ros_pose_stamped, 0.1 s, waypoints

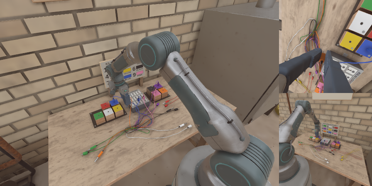R 637 69 147, -19 -12 -97, 98 1 -19, 12. Base. Camera 45 324 760, 66 -40 -64, -54 -84 -3
pose: {position: {x: 0.6371, y: 0.0685, z: 0.1469}, orientation: {x: -0.695, y: -0.710, z: 0.110, w: 0.025}}
gripper: {position: 0.0125}
base: {forward: 0.0000, left: 0.0000, turn_left: 0.000}

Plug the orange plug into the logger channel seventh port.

pose: {position: {x: 0.6808, y: 0.0252, z: 0.1518}, orientation: {x: -0.741, y: -0.648, z: 0.139, w: -0.106}}
gripper: {position: 0.0001}
base: {forward: 0.0006, left: -0.0009, turn_left: 0.000}
